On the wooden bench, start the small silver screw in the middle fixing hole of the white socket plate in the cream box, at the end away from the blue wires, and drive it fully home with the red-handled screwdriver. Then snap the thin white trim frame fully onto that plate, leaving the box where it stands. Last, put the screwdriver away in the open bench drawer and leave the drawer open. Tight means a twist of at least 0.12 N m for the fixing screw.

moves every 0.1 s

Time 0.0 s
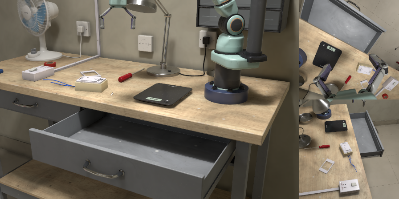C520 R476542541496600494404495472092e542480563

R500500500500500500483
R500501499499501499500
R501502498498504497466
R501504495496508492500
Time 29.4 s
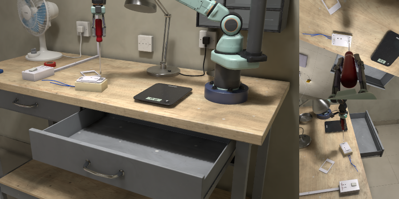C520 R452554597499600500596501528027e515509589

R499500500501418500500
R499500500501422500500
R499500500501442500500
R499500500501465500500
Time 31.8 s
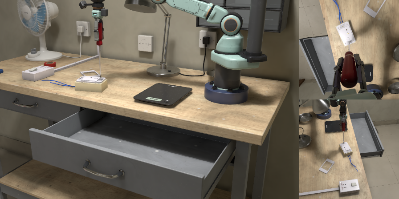C520 R452557596498600501534500594027e513517592

hold
R500506500500500499500
R500508500499504498500
R500508500499523498500
R500508500499545498500
R500508500499565499500
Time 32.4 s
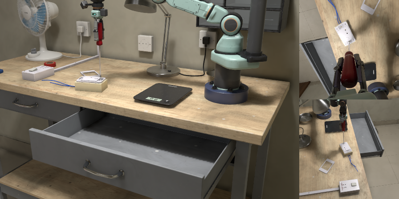C520 R452557596499600500549500587027e513517591

R500508500499575499500e503487493
R500508501500579499500
R500508501500580499500
R500508501500581499500
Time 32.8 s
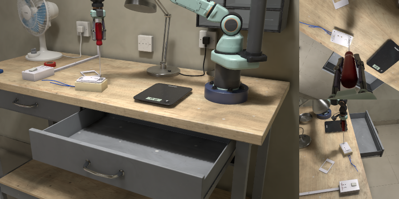C520 R452557596499600500596501528027e514511589

R500508501500581499500
R500508500499581499500
R501508500499581499500
R501508500499581499500
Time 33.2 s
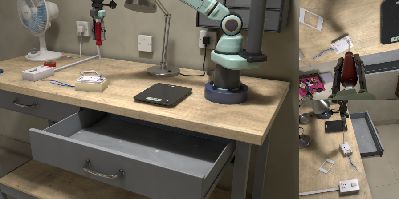C520 R451558596499600500586501448027e517506586

R501508500499581499500
R501508500499581499500
R501508500499581499500
R501508500500581499500
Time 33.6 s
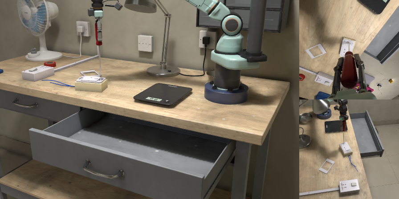C520 R451558596499600500520500402027e518503584

R501508500500581499500
R501508500500581499500
R501508500499581499500
R501508500499581499500
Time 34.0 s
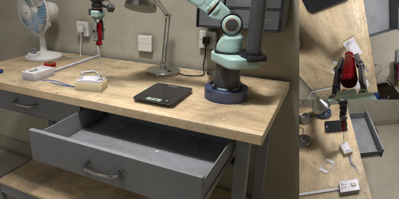C520 R451558596499600500441500419027e518503583

R501508500499581499500
R501508499500581499500
R501508499500581499500
R501508499500581499500
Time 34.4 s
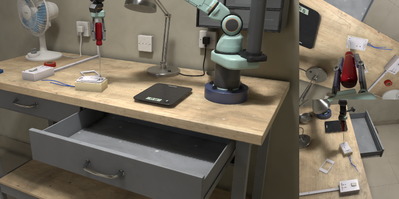C520 R451558597499600500401499489027e517504583

R501508500500581499500
R501508500499581500500
R501508500499581500500
R500508499500581500500
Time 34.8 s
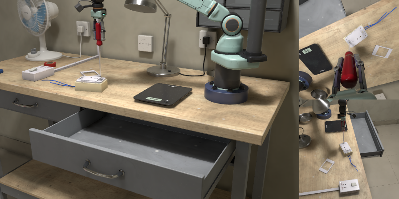C520 R452558597499600500425499566027e514509581

R500509499500581499500
R499509499500581499500
R499508499500577500500
R499508499500558500500
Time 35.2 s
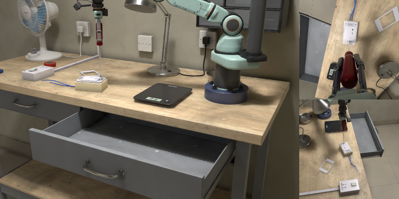C520 R452558597500600500497500600027e511515579

hold
hold
R500508500500506499500
hold
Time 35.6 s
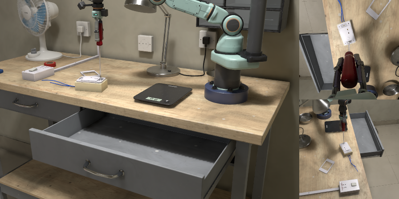C520 R452558596499600500526500596027e510517578

hold
hold
R500508500500489499500
R500508500500479499500
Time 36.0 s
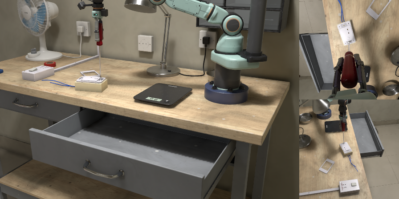C520 R452558597499600500523500597027e510517578

R501504500501478500500
R501499500501483501500
R501496500501483501500
R500494500500476500500
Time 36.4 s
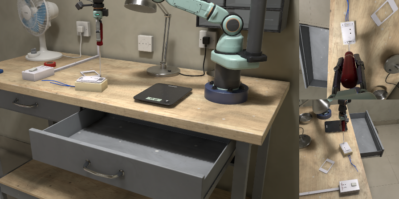C520 R452558597498600501503499600027e511515579

R500493500501459500500
R500495500501442500500
R500496501501430500500
R499498501501423500500
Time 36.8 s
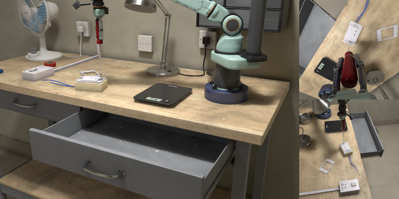C520 R452556597498600501448499586027e513510580

R499499500501421500500
R499499500501420500500
R500499500501420500500
R500499500501421500500
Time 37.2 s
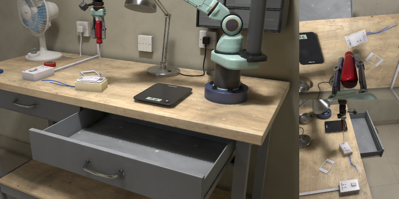C520 R452556597498600501402498519027e516505582

R500499500501421500500
R499500500501421500500
R499500499501420500500
R500500500501420499500
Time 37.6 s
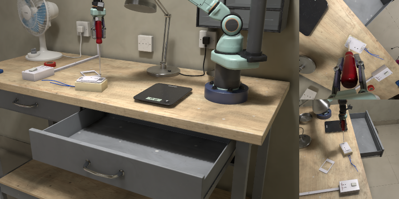C520 R451556597498600500419498441027e518502583

R500500499502420499500
R500500500502420499500
R500500499501420500500
R500500499501420500500
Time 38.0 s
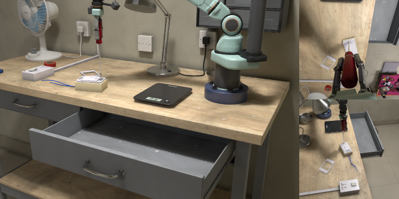C520 R451556597498600500490500401027e519502584

R500499499501421500500
R500499499501421500500
R500500499501421499500
R501500500501420499500
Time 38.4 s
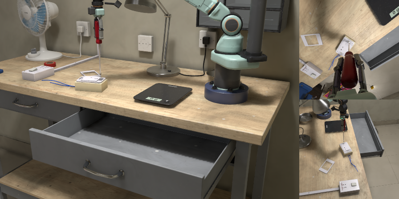C520 R451556596498600500566501425027e518503585

R501500500502420500500
R501500500502420500500
R501500499501420500500
R501500500501420500500
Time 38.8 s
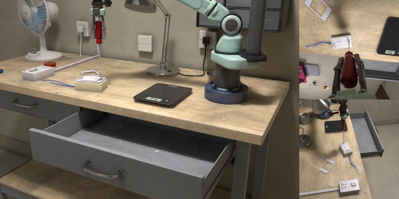C520 R452556596499600500600501499027e516508587

R501500500501420500500
R501500501501421500500
R500500500501421500500
R500500501501424500500
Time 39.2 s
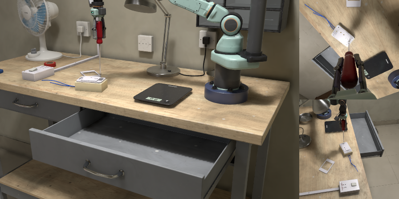C520 R452556596498600500568501573027e514514591

R500500501501443500500
R500500501501466500500
hold
hold
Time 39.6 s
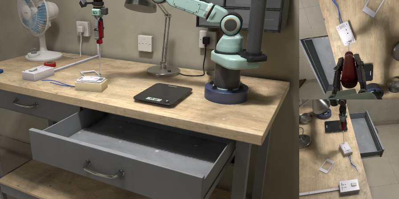C520 R452556597498600501535500594027e513517592

hold
hold
R501501499
R501502499
R501504499
